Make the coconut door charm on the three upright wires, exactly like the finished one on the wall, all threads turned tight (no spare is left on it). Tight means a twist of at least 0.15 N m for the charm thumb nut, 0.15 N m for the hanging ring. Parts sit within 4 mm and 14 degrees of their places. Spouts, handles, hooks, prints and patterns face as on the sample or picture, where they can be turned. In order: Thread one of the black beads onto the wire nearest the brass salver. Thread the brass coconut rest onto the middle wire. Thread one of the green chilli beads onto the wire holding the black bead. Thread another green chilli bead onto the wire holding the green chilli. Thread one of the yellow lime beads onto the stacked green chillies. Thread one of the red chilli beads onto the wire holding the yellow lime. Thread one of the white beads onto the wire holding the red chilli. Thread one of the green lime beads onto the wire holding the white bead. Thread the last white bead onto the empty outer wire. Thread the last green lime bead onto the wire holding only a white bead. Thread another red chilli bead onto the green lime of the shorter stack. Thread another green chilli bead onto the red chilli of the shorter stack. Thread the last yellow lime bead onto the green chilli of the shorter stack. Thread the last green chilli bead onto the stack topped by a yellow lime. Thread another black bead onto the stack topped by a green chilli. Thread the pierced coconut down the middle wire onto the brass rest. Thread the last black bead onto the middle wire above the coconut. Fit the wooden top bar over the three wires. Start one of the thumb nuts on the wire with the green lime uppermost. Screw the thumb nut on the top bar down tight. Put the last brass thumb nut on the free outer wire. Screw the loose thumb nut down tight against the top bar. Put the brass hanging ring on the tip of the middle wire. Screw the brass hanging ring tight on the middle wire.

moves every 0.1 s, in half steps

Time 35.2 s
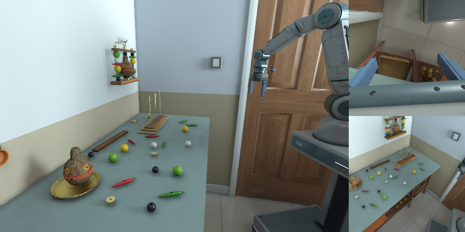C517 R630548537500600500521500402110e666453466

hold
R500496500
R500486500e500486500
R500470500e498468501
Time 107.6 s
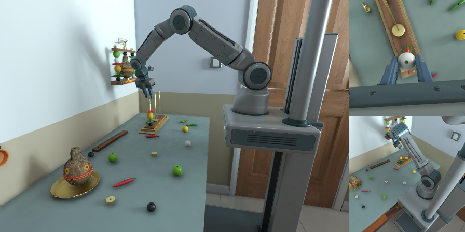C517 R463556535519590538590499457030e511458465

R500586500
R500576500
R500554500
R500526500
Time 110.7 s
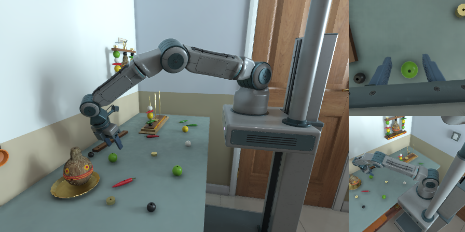C517 R437593440519590539590499457056e501496420

R493516475
hold
R500500500
hold
hold
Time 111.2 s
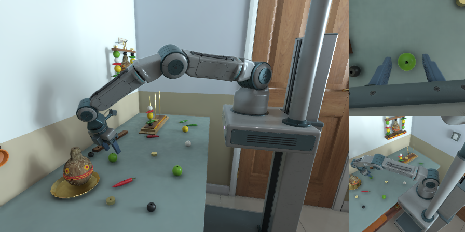C517 R436596435519590539590500457056e501499420

hold
R498520501
R496540499
R498548499
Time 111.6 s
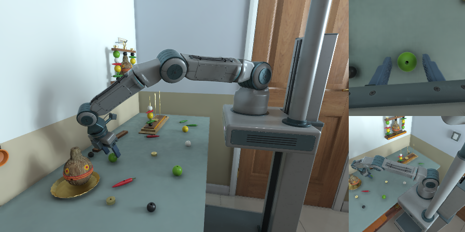C517 R435602435519590539590499457056e500503420

R498542501
R500526500
hold
hold
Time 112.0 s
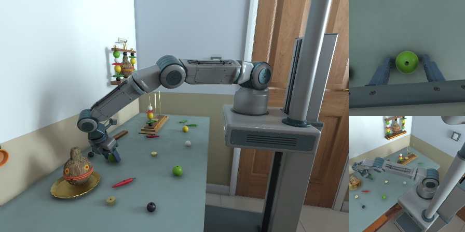C517 R435606435519590538590500457056e500508421

hold
R501500502500500500474
hold
R500498500
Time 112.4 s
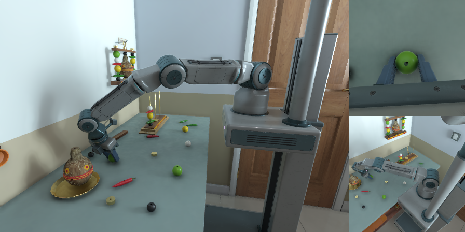C517 R435606435519590538590500457038e500508421

hold
hold
hold
R501478502
R502452506
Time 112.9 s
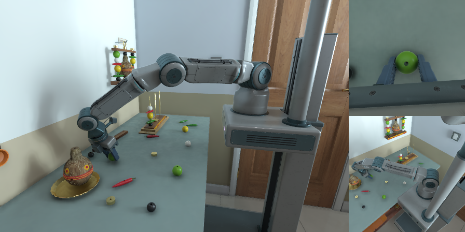C517 R435605435519590539590500457038e500507421

R507422523e511426497
R514406546500500500500e517406501
R518398568e519398513
R522402581
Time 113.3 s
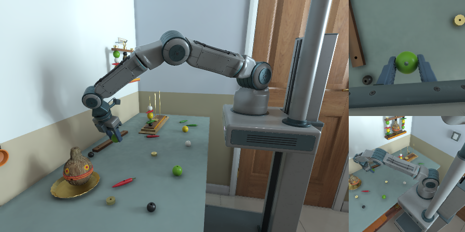C517 R438583446518591538590500457038e503488422

R524404587
R524408589
R526412593
R527416596
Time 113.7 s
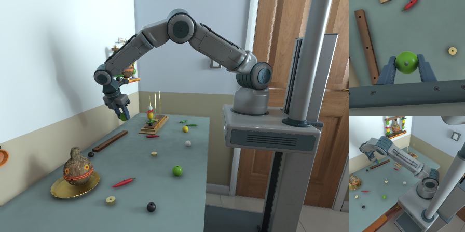C517 R444564466518591538590500457038e508469430

R528424600
R530430606e523448543
R531440612e521456544
R532446614
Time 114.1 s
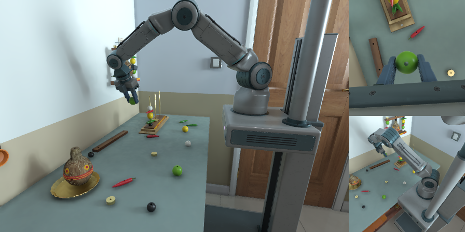C517 R450550489518591538590500457038e513457439

R533454617
R534460619
R534470621
R534480621
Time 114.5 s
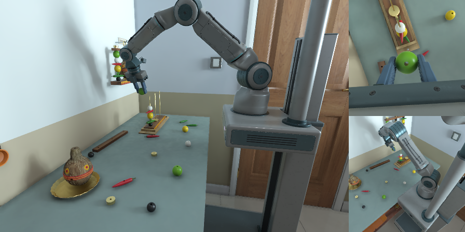C517 R456543511519591538590499457038e516451452

R531498618e498502555
R528514608e492512550
R521526577e491516538
R514526546
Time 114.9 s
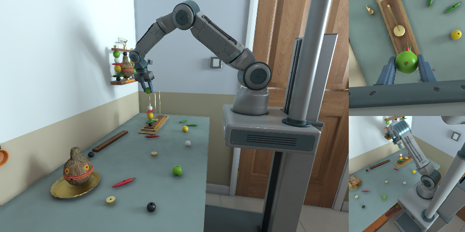C517 R463545535519591538590499457038e515453463

R507518517
R501506504
hold
hold
hold
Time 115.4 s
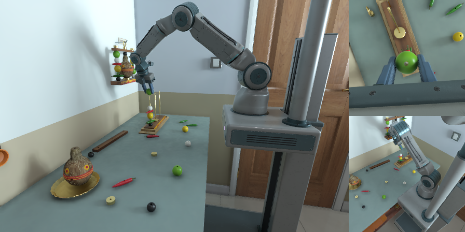C517 R463547536519590538590500457038e514454465

R502504499
R502508499
R500512500
R500512500
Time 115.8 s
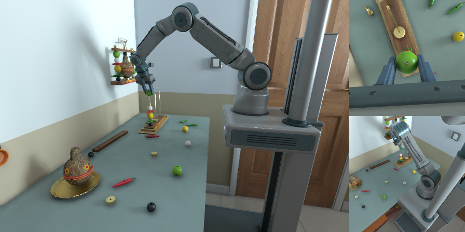C517 R463548536519590538590500457038e514454465

R500510500
R502506499
hold
hold
hold
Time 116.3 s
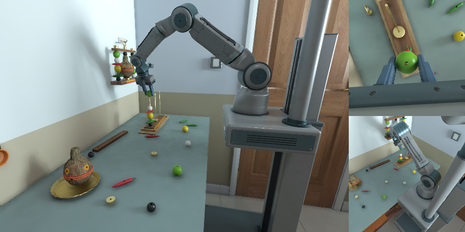C517 R464550536519590538590500457038e513455465

R498516501
R498532501
R500550500
R500556500
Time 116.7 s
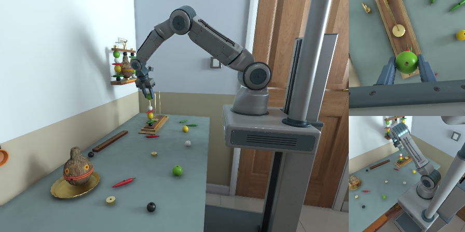C517 R463556536519590538590499457038e511458465

R500550500
R500536500
R502518499
R500506500
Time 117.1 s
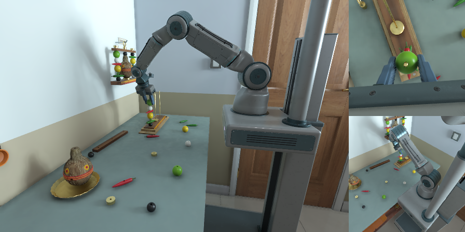C517 R464564536519590538590500457038e509462466

hold
hold
R500500500500500500516
hold
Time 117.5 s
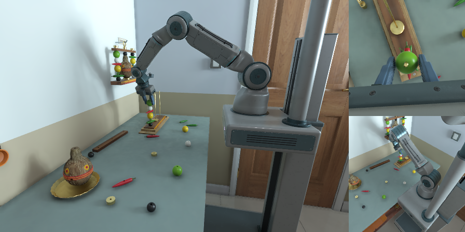C517 R463564536519590538590500457042e509462466

hold
hold
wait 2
R493484483
R488468466
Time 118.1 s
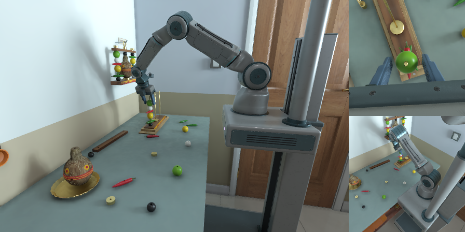C517 R463563535519591538590500457054e509462465

R490456438502500499500
R506458421504502499500e518468436
R542488417507504496500
R578524425511504495500
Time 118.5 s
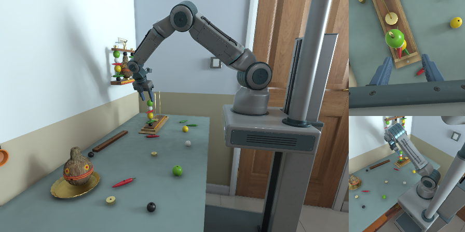C517 R465557519520589541590500456054e513455453

R595546432512506492500
R596550432512506492500
R594552430512506492500e511508417
R595552432512506492500e508518414
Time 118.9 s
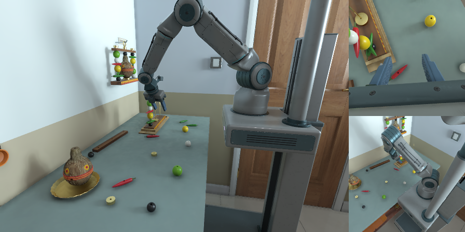C517 R483566506525585547588500453054e516454436

R595556434512506492500
R593558435512504492500
R589562436512504492500
R586568439510506493500
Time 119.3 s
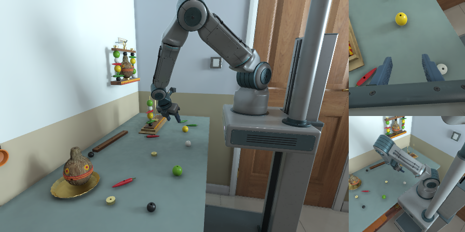C517 R505579490532577555586500450054e517461419

R579572443510506493500
R571570450510506493500
R555556461508504493500
R536538475e502544466
